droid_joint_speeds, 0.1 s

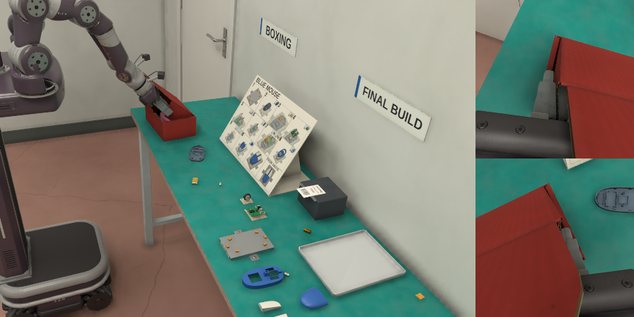R joints -19 8 83 63 54 -22 152, 515 -103 922, 66 -9 -75, -17 -99 -2, 20. L joints -24 4 96 49 70 -23 138, 513 74 922, 68 9 -72, 17 -98 3, 7. Torso joints 780. Base. Camera 83 -1668 1698, 37 77 -52, 92 -40 6

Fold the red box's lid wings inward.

[0.17, -0.61, -0.31, 0.83, -0.03, 0.52, -0.53, 0.58, 0.01, 0.02, -0.02, -0.01, 0.00, 0.01, -0.01, 0.95, 0.000, 0.000, 0.000, 0.00]
